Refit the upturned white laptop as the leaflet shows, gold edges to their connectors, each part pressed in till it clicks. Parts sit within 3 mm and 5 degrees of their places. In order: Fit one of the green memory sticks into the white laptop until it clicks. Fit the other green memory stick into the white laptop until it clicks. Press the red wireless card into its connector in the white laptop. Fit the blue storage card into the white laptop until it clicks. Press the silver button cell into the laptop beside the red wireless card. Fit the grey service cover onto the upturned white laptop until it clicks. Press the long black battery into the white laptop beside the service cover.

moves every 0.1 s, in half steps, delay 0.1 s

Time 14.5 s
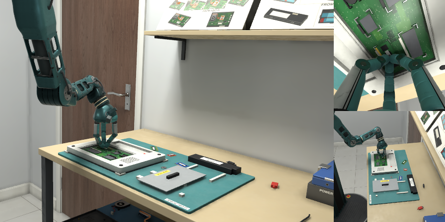C510 R443591567500600501402500518000t500492653i508505653m493504654e415533505

Rt500509495i489494493m511494493
Rt500511495i487493493m513492493
R501508496m513493493
R499514496
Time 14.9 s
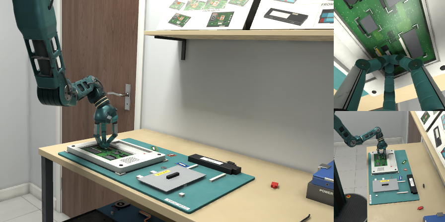C510 R444591567500600500402500518000t500493653i506504652m494504653e415533505

R499524498
R499534498
R499542496
hold
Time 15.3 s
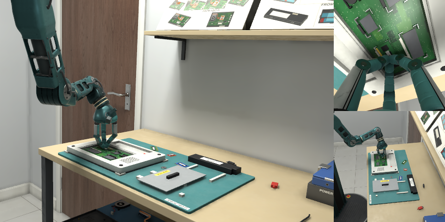C510 R443592567501600501402501518000t500493653i506504652m494504653e415532506

R501538496
R501524496
R501510496
R501506496
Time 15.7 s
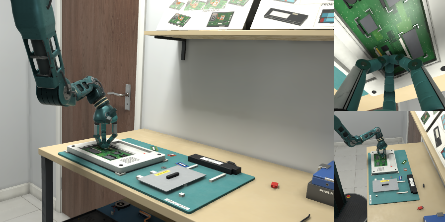C510 R443592567501600501402500518000t500493653i506504652m494504653e415532506

hold
R499506496
hold
R500504498502500499500
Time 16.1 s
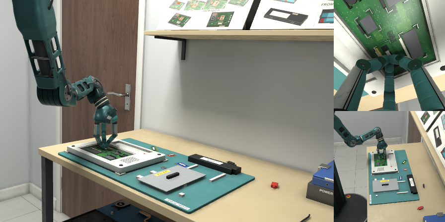C510 R443592567500600501402500518000t500493653i506504653m494504653e415533505

R504490499523500491500
R514470502548502483500t500509495
R541448510574506469500t500503496i495497495m506497495
R570432524588512463500t500491499i506504499m494503499
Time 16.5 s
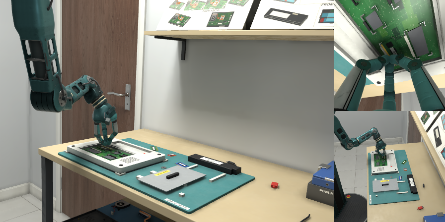C510 R445589568506598517402503519000t500493653i506504653m494504653e414536496

R597422541575514466500t500484500i514508500m486508500
R614420556550514474500t500484501i514508501m486508501
R623422567517514490500m489506501
R625430567490512506500
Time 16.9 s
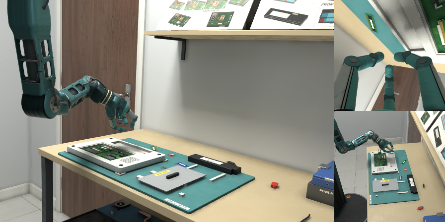C510 R467571578532573561406514533027t500477653i518511652m482510653e413538485

R613444560468508527500
R595462549456502542500
R572472535455496548500
R546484522457494547500
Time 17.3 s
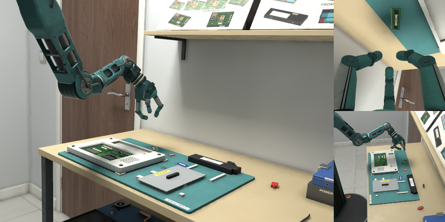C510 R489561590516590541406501535033t500475653i521512653m479512653e430527512

R520492509468496535500
R505496503485498517500
hold
hold
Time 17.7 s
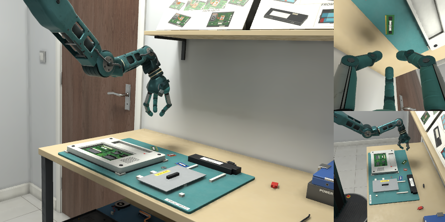C510 R492560592495597524406488533033t500475653i521512653m479512653e444509528

hold
R500504500
R500516500e500514500
R500530500e500530500
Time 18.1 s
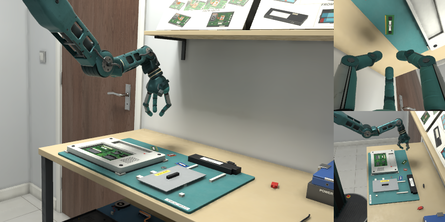C510 R492560591496597524406488533033t500475653i521512653m479512653e444510527

R498544500e500540500
R500550500e500540500
R500546500e500538500
R500538500e501538502
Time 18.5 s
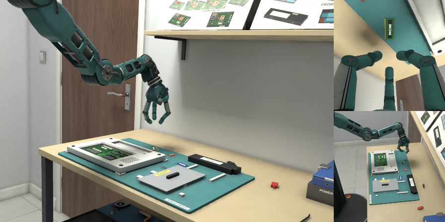C510 R492570591496597524406488533033t500475653i521512653m479512653e444517527

R500536500e501540502
R500538500e500540502
R500540500e500540500
R500540500e500540500
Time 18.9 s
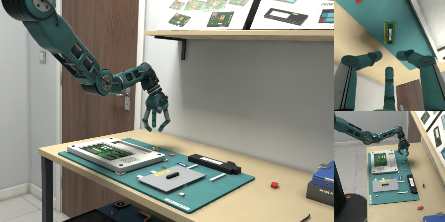C510 R492578591496597524406488533033t500475653i521512653m479512653e444525527

R500540500e500540500
R500540500e500540500
R500540500e500540500
R500534500e501540502
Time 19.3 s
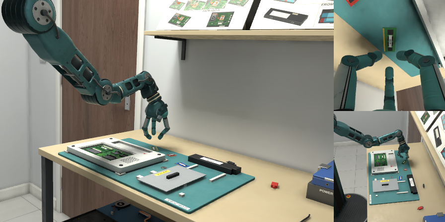C510 R492586591496597524406488533033t500475653i521512653m479512653e444533527

R500520500e501534502
hold
hold
hold
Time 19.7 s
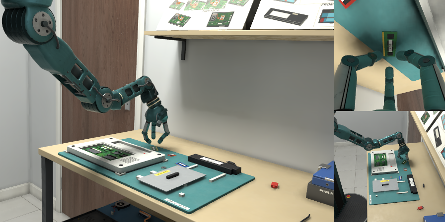C510 R492590591496597524406488533033t500475653i521512653m479512653e444540528

hold
hold
R499514498
R497526495500502500500
R497530495
